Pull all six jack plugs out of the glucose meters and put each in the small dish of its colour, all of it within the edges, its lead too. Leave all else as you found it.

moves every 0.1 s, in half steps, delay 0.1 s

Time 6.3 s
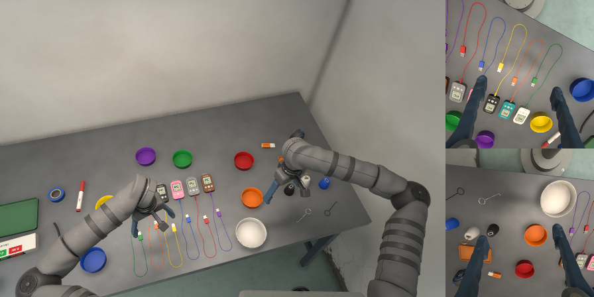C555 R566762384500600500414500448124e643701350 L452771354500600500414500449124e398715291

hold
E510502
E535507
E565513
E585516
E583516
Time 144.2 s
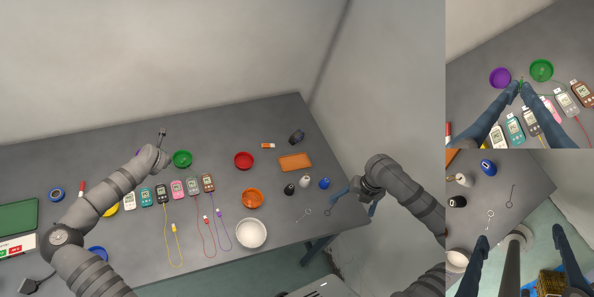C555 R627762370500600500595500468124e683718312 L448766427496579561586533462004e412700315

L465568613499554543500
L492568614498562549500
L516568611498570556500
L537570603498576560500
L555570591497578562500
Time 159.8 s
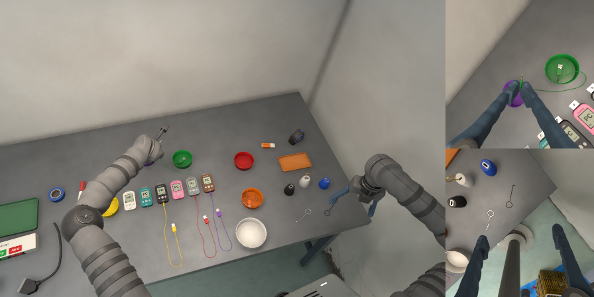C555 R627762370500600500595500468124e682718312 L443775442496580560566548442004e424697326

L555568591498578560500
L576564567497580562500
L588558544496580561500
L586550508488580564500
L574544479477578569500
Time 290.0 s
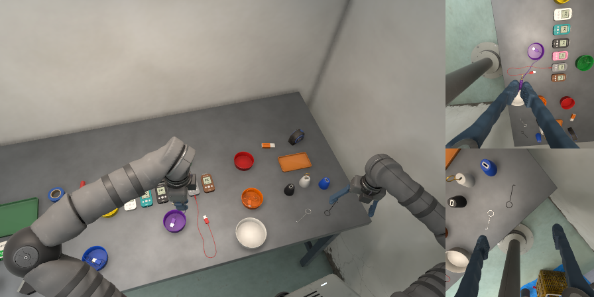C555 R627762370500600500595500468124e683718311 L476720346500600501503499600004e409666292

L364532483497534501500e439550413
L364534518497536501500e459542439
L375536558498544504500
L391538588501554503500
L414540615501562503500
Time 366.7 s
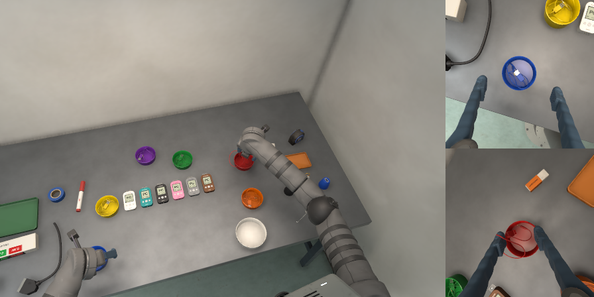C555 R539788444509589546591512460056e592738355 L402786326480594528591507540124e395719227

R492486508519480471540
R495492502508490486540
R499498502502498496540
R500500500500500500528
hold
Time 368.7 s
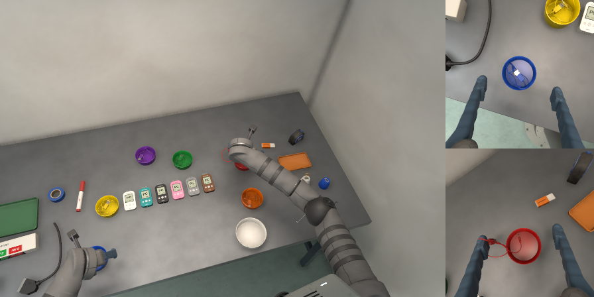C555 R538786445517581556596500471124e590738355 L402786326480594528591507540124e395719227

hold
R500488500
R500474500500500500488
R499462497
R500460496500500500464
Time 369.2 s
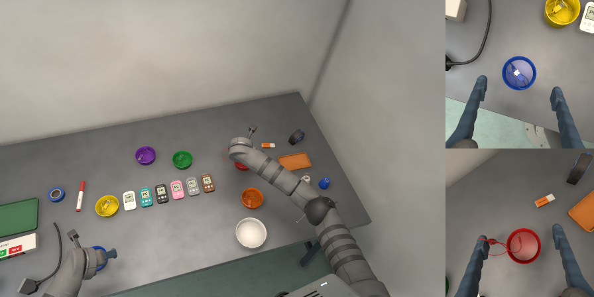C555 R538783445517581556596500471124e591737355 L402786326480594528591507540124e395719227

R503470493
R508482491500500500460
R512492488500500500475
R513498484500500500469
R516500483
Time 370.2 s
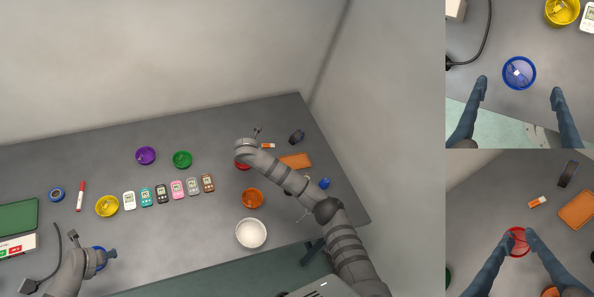C555 R542778440517581557596500472020e599739355 L402786326480594528591507540124e395719227

hold
hold
hold
hold
hold
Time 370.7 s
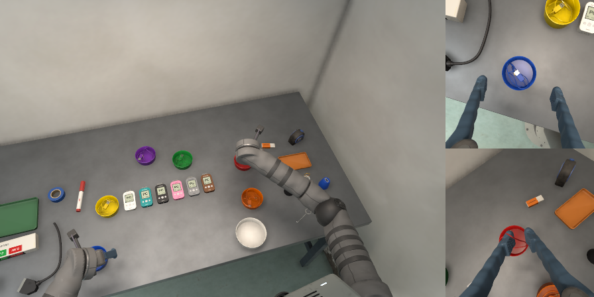C555 R543778439517581556596500472020e599740355 L402786326480594528591507540124e395719227

R500500500
hold
hold
hold
hold
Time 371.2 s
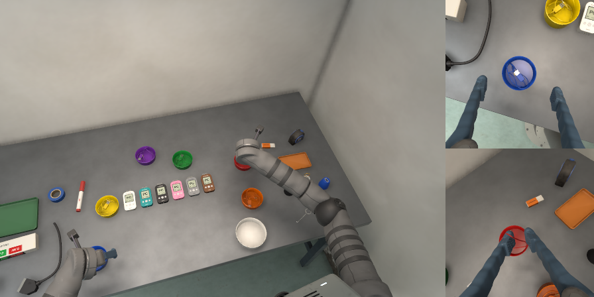C555 R543778439517581556596500472020e599740355 L402786326480594528591507540124e395719227

hold
hold
hold
hold
hold
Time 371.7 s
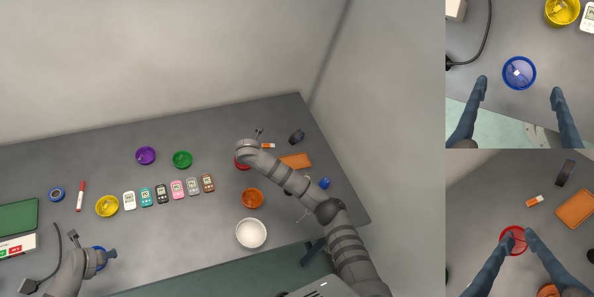C555 R543778439517581556596500472020e599740355 L402786326480594528591507540124e395719227

hold
hold
hold
hold
hold
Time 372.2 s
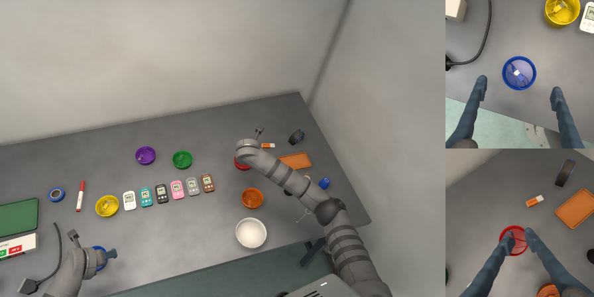C555 R543778439517581556596500472020e599740355 L402786326480594528591507540124e395719227

hold
hold
hold
hold
hold
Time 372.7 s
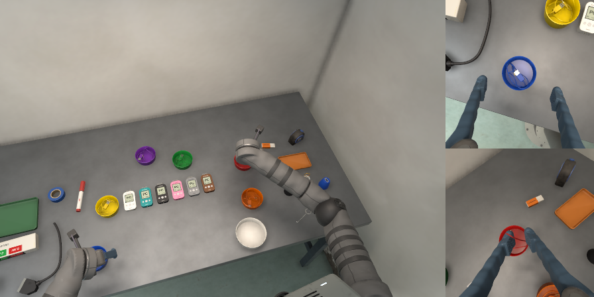C555 R543778439517581556596500472020e599740355 L402786326480594528591507540124e395719227

hold
hold
hold
hold
R494510499500500500494
R490522498
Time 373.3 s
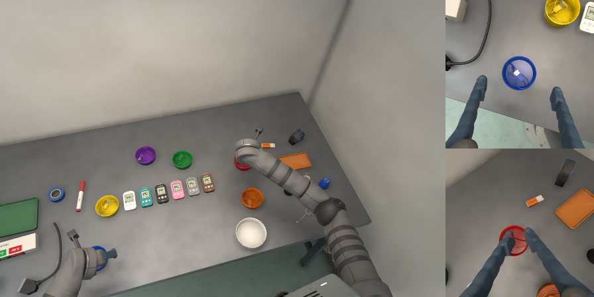C555 R543778439517581556596500471020e599740355 L402786326480594528591507540124e395719227

R482538497
R481546498
R480554502
R481556503
R487558505497500501500
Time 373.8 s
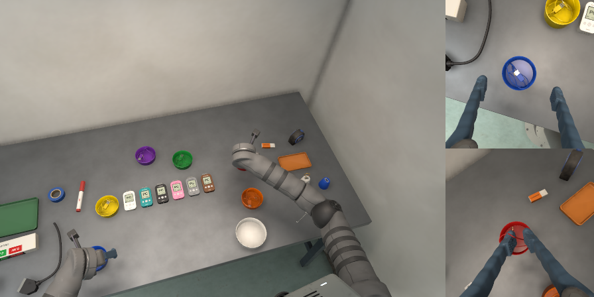C555 R539787439517581556596499471014e595743353 L402786326480594528591507540124e395719227

R492556508492500503500
R494550508487500505500
R496540505484500506500
R494522493484500506500
R492506479485500504500
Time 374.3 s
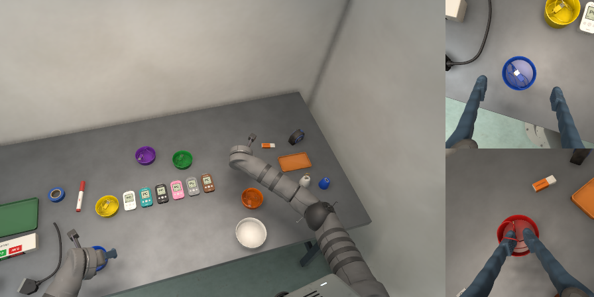C555 R538798440515586549596500471014e591743353 L402786326480594528591507540124e395719227

R488494462482500506500
R484488452478500506500e503494503
R483484447477500508500
R483478447478500506500
R487470453482500506500
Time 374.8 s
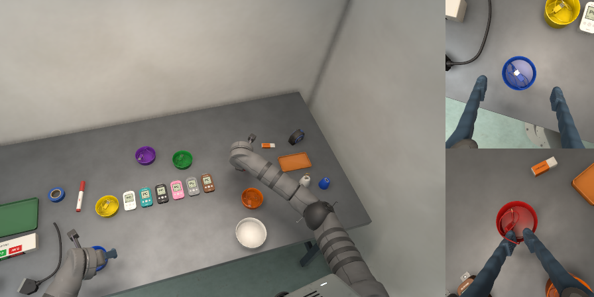C555 R535796431511592537596500471014e591742353 L402786326480594528591507540124e395719227

R489462460486500503500
R494462473490500502500
R496468483
R499482493
hold
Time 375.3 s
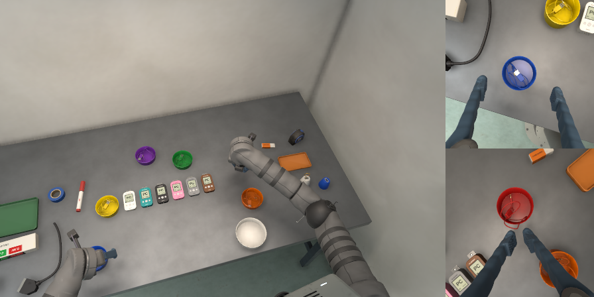C555 R533789425509595530596500471014e592741354 L402786326480594528591507540124e395719227

hold
hold
hold
hold
hold
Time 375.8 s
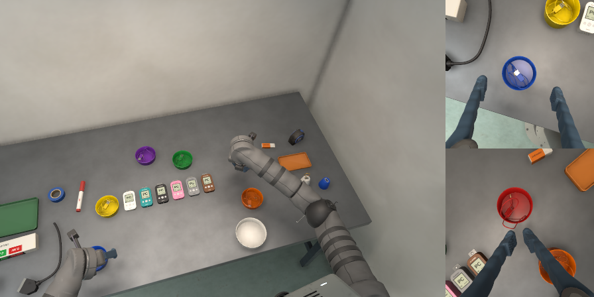C555 R533788425509595529596500471014e592741354 L402786326480594528591507540124e395719227

hold
hold
hold
R498502506497474497540
R495508511494446493540
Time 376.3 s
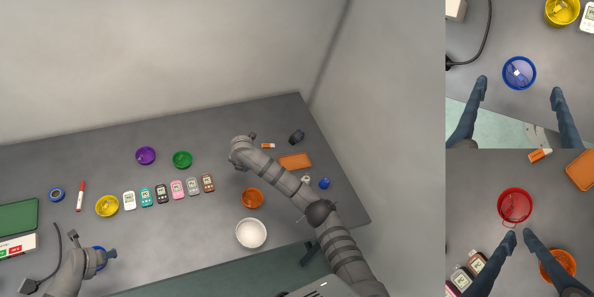C555 R533788425509595529596500472014e592741354 L402786326480594528591507540124e395719227

R492512518492416488540
R491514522492400488540
R490516524493390486540
R490516524497388488540
R491514522499400491540
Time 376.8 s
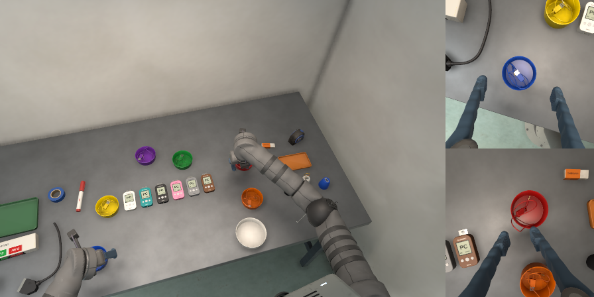C555 R531791429499596526593491535054e592739355 L402786326480594528591507540124e395719227

R492510518501418494535
R495506511502448496500
hold
hold
R500500500500498500500
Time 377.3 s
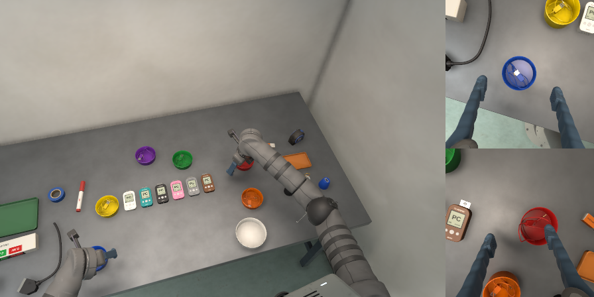C555 R530793431491597524567488573096e592738355 L402786326480594528591507540124e395719227

hold
hold
R500500500
hold
hold
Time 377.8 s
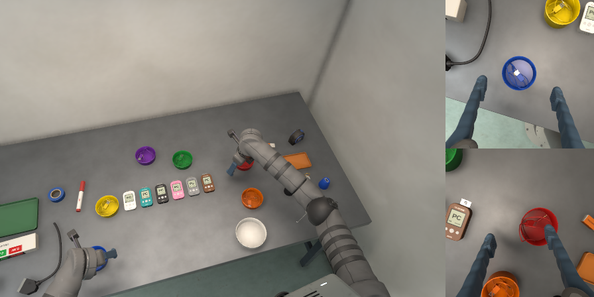C555 R530793431491597524567488573096e592738355 L402786326480594528591507540124e395719227

hold
hold
hold
hold
hold
R496498505498520504460
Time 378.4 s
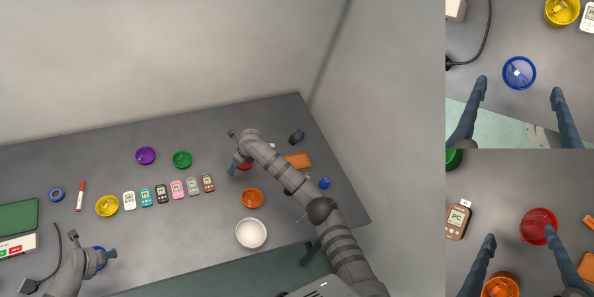C555 R530793431491597524567488573096e592738355 L402786326480594528591507540124e395719227

R494496508496536509460
R492494508498534510460
R496498505499524506500
R493508510499532508460
R490520518495548511461
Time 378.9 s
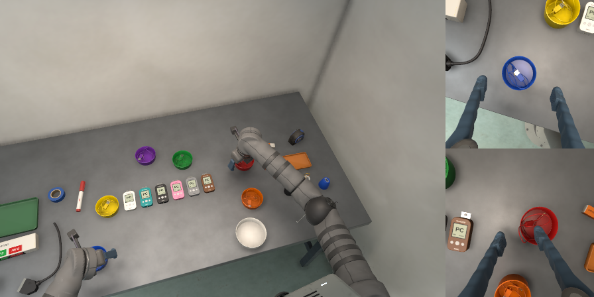C555 R529793433491597524581493558056e590738355 L402786326480594528591507540124e395719227

R490530519495544511500
R492534514498528506460
R496526509
hold
hold
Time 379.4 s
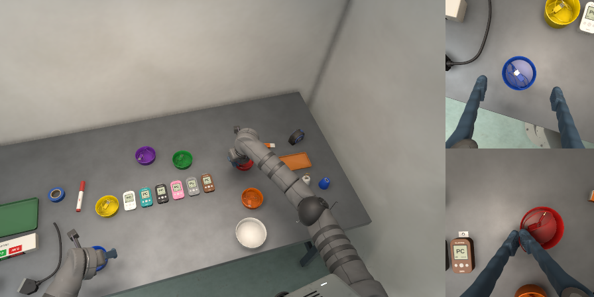C555 R527798436492597524592498540000e584737354 L402786326480594528591507540124e395719227

R503500503
R512494512
R528490525
R545496541
R557510550
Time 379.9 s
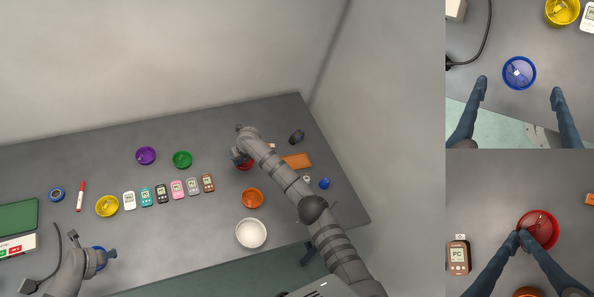C555 R530797438492597524592498540000e584736354 L402786326480594528591507540124e395719227

R549530543
R533538529502500501516
R516534513
hold
hold
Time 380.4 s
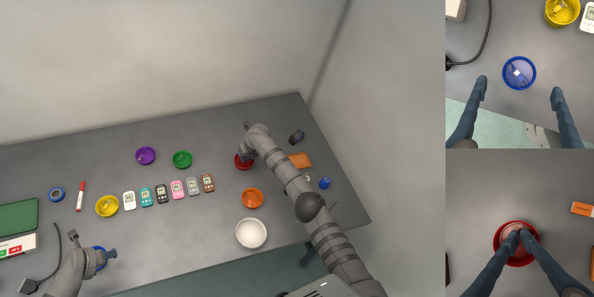C555 R538803445491597524592498540016e580732355 L402786326480594528591507540124e395719227

hold
R501494498
R502484496
R501466492
R505454489
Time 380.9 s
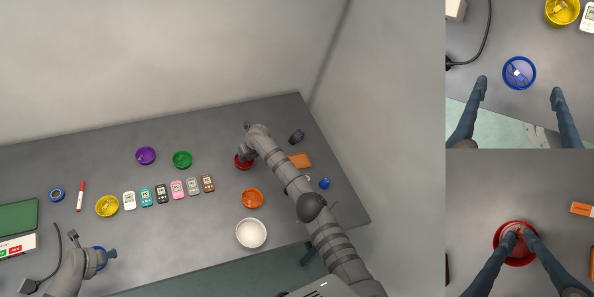C555 R538801445491597525592498540016e583733355 L402786326480594528591507540124e395719227

R506444485
R506442485
R504450486
R504462491
hold
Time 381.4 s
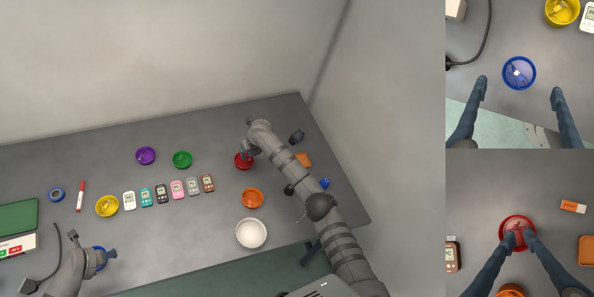C555 R539790442491596525592498540016e591734356 L402786326480594528591507540124e395719227

R503490499
hold
hold
hold
R510474491500500500540e522492505 L500466500498500499500e500504500
R520446483500500500540 L500428500497500497500e498500504
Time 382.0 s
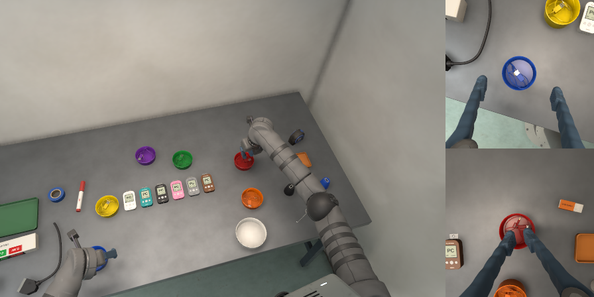C555 R539789442491597525592498540016e591733356 L402786326480594528591507540124e395719227

R536408472500500500540 L502382501493500495500e493490517
R546390463497500501540 L501360498488500493500e487476536
R562388452497500501540 L503370499481500488500
R578400440498500499540 L504396495477500483500
R594426427498500499540 L505438498480500487500
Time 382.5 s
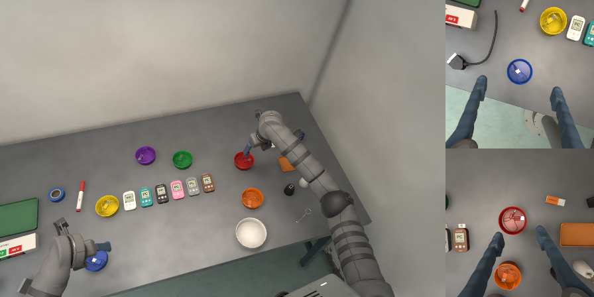C555 R548769435491596525592498540087e609730357 L402762326485597521592505540124e393715233

R605450417498498499526
R612470411
R615478408
R615480408
R613480409 L500500500
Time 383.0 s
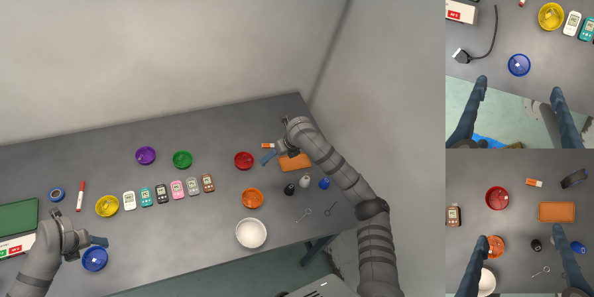C555 R568760419491596526591498541124e632731352 L403756325490598514592504539124e392713237

R596484424
R573488442
R543494466
hold
hold
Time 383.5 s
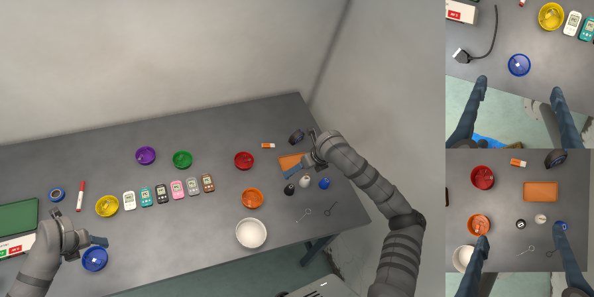C555 R587756404491596525591498541124e654728342 L403756325490598514592504539124e392713237

hold
hold
hold
hold
hold
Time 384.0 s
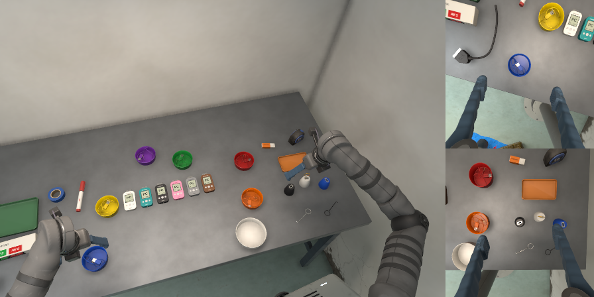C555 R587756404491597524591498541124e654728342 L403756325490598514592504539124e392713237

hold
hold
hold
hold
hold
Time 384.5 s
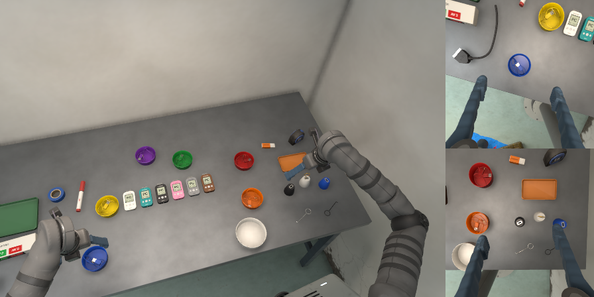C555 R587756404491597524591498541124e654728342 L403756325490598514592504539124e392713237

done
